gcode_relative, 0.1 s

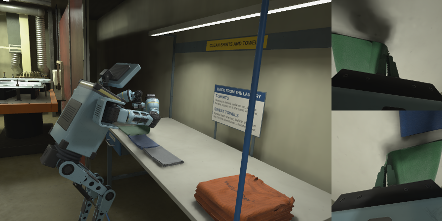R 552 24 910, 4 5 -100, -99 13 -4, 6. L 582 269 909, 4 1 -100, 99 -13 4, 6. Base. Camera -528 -1572 1404, 60 77 -20, 79 -61 6

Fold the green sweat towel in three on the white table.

T1 G91 G1 X-9.2 Y1.3 Z2.4 A-0.1 B-0.9 C0.0 S6.7
T2 G91 G1 X-8.8 Y0.4 Z2.7 A-0.1 B-1.1 C0.0 S7.2
